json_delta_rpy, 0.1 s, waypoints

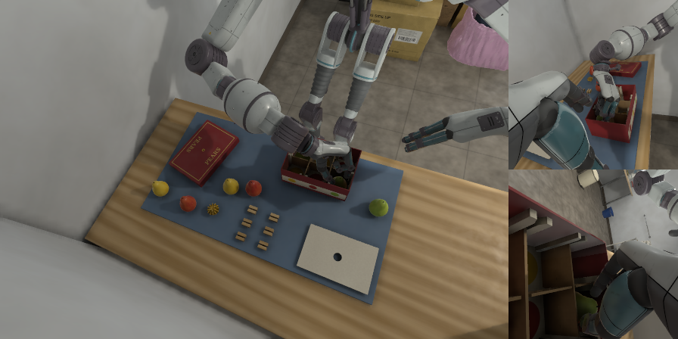R 519 228 87, 30 48 -82, -82 58 4, 18, tips 21 31 153, 23 84 155, 9 55 85. L 385 401 274, -9 -33 -94, -72 67 -17, 119, tips 21 14 152, 30 -130 154, 6 -130 154. Base. Camera 930 300 965, -30 -34 -89, -55 83 -13

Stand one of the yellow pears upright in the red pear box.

{"right": {"position": {"x": 0.2, "y": 0.0, "z": 0.3}, "rotation": {"roll": -0.1, "pitch": -0.5, "yaw": 0.5}, "grip": 0.14, "thumb": {"thumb_x": 0.5, "thumb_y": -0.1, "thumb_z": 0.0}, "middle": {"middle_x": 0.0, "middle_y": -1.6, "middle_z": 5.2}}, "left": {"position": {"x": -0.3, "y": -0.2, "z": 0.6}, "rotation": {"roll": -0.2, "pitch": 0.2, "yaw": 0.0}, "thumb": {"thumb_x": 0.0, "thumb_y": -0.1, "thumb_z": 0.0}, "index": {"index_x": 0.0, "index_y": 0.1, "index_z": 0.0}, "middle": {"middle_x": 0.0, "middle_y": 0.1, "middle_z": 0.0}}, "base": {"forward": 0.0, "left": -0.6, "turn_left": 0.0}}
